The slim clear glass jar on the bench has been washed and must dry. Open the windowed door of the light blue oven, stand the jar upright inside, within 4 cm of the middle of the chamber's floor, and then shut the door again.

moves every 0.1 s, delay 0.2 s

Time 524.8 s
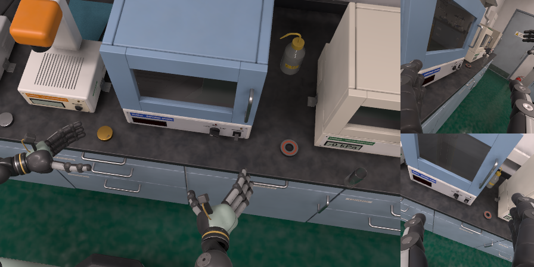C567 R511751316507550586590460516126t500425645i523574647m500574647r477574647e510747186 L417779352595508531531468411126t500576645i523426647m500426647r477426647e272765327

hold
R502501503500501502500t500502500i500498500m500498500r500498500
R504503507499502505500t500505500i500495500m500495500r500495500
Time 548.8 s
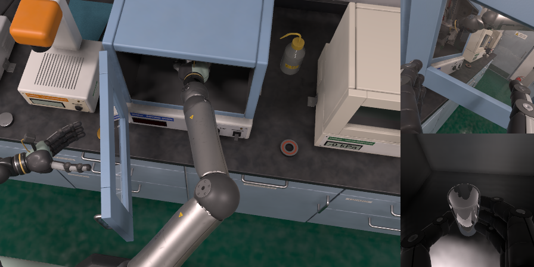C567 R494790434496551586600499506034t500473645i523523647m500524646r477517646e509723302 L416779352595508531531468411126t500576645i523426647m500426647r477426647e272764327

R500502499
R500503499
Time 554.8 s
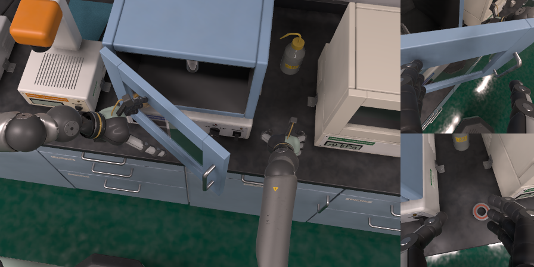C567 R564803372518575564597499474061t500460645i523539647m500538646r477539647e533731254 L470741352566570527545492411126t500576645i523426647m500426647r477426647e345697327

L518499523501494498500
L515499522500495497500
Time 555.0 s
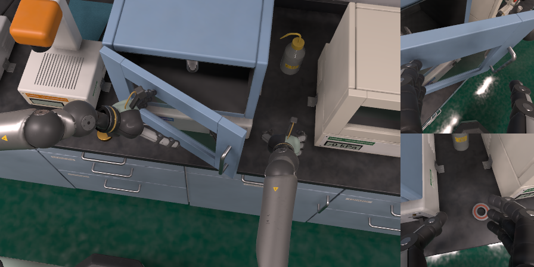C567 R564803372518575564597499474061t500460645i523539647m500538646r477539647e533731254 L476741357564570531551492414126t500576645i523425647m500426647r477426647e353697325

L511499522500497497500
L509499520501498497500
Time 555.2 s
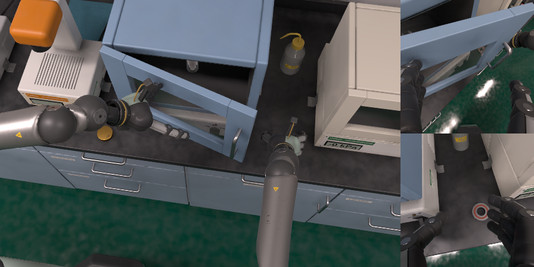C567 R564803372518575564597499474061t500460645i523539647m500538646r477539647e533731254 L481741362563570534555491417126t500576645i523426647m500426647r477426647e359699324

L507500518501499497500
L505500514501499497500
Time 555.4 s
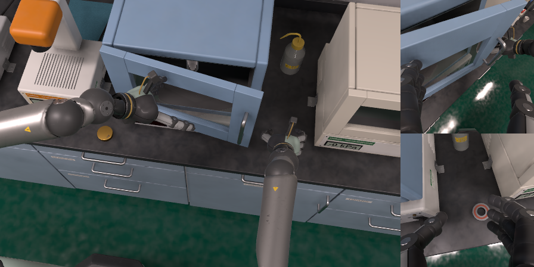C567 R564803372518575564597499474061t500460645i523539647m500538646r477539647e533731254 L483741367564568535556490418126t500576645i523426647m500426647r477426647e363700324

L502500509
L500499505500500498500
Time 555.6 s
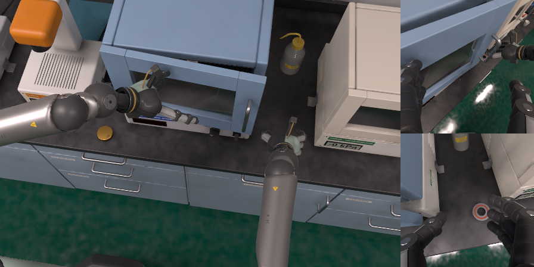C567 R564803372518575564597499474061t500460645i523539647m500538646r477539647e533731254 L485741371565567536556489418126t500576645i523426647m500426647r477426647e365702325

L499499502
hold
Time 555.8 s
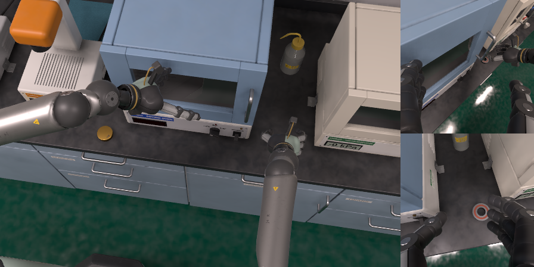C567 R564803372518575564597499474061t500460645i523539647m500538646r477539647e533731254 L486741373566566536557489418126t500576645i523426647m500426647r477426647e366703325

hold
hold
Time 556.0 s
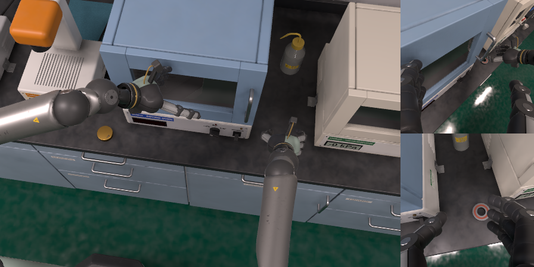C567 R564803372518575564597499474061t500460645i523539647m500538646r477539647e533731254 L486741374566566536556488418126t500576645i523425647m500426647r477426647e365704326

hold
L498499498
R498498499 L497498497
hold
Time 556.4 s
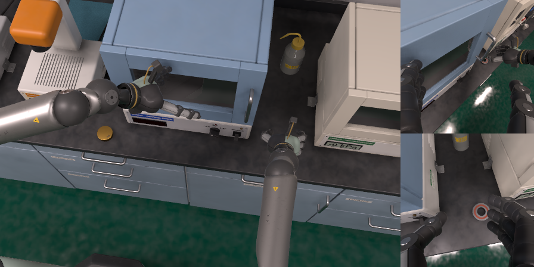C567 R564803372518575564597499474061t500460645i523539647m500538646r477539647e533731254 L486741374566566536556488418126t500576645i523425647m500426647r477426647e365704326

hold
hold
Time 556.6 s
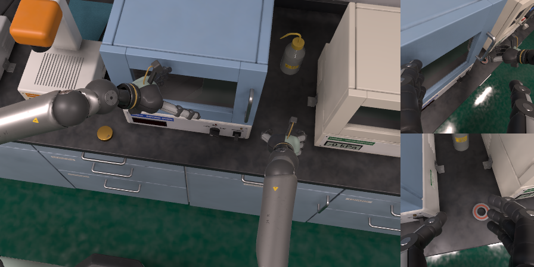C567 R564803372518575564597499474061t500460645i523539647m500538646r477539647e533731254 L486741374566566536556488418126t500576645i523425647m500426647r477426647e365704326

L497499494
L496498488
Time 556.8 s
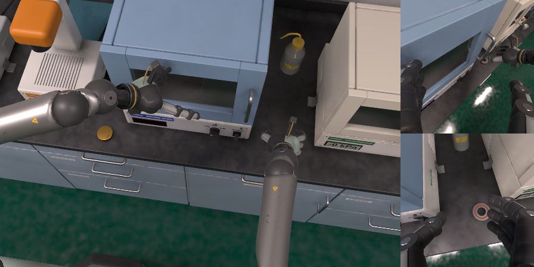C567 R564803372518575564597499474061t500460645i523539647m500538646r477539647e533731254 L486741374566566536556488418126t500576645i523425647m500426647r477426647e365704326

L495496481
R498498498 L495495473
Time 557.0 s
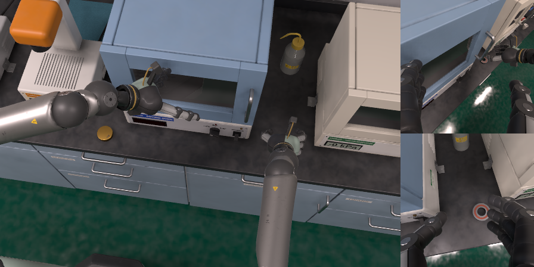C567 R564803372518575564597499474061t500460645i523539647m500538646r477539647e533731254 L485741372566566536556488418126t500576645i523425647m500426647r477426647e364703326

L494494470
L494495471
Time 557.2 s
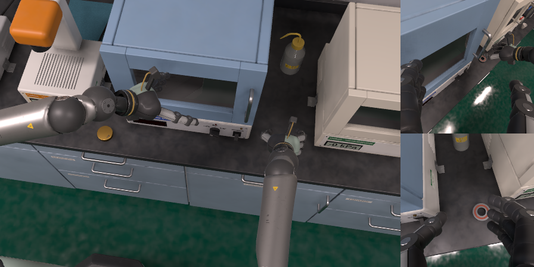C567 R564803372518575564597499474061t500460645i523539647m500538646r477539647e533731254 L485740368566566536556488418126t500576645i523425647m500426647r477426647e363702325

L496497478
L497497486
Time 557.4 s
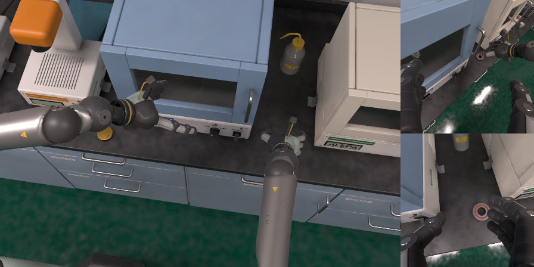C567 R564803372518575564597499474061t500460645i523539647m500538646r477539647e533731254 L484739361566565536556488418126t500576645i523425647m500426647r477426647e361700324

hold
L498499498
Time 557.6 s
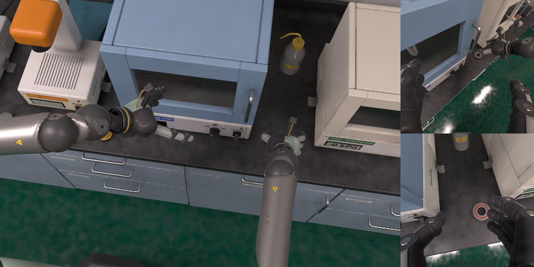C567 R564803372518575564597499474061t500460645i523539647m500538646r477539647e533731254 L483738357566565536556488418126t500576645i523425647m500426647r477426647e360699323

hold
hold
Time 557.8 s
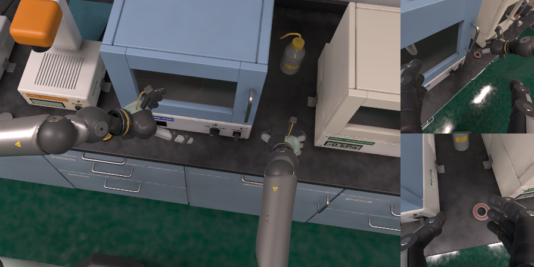C567 R564803372518575564597499474061t500460645i523539647m500538646r477539647e533731254 L483738356566565536556488418126t500576645i523425647m500426647r477426647e360698323

hold
hold
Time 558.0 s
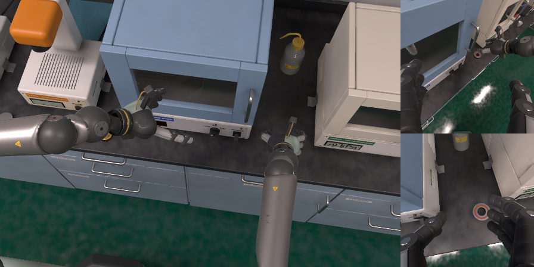C567 R564803372518575564597499474061t500460645i523539647m500538646r477539647e533731254 L483738356566566536556488418126t500576645i523425647m500426647r477426647e360698323

hold
hold
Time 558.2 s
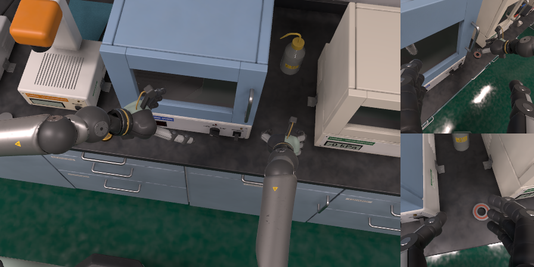C567 R564803372518575564597499474061t500460645i523539647m500538646r477539647e533731254 L483738356566566536556488418126t500576645i523425647m500426647r477426647e360698323

hold
hold
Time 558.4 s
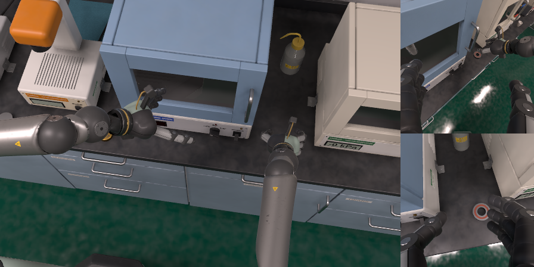C567 R564803372518575564597499474061t500460645i523539647m500538646r477539647e533731254 L483738356566566536556488418126t500576645i523425647m500426647r477426647e360698323

done
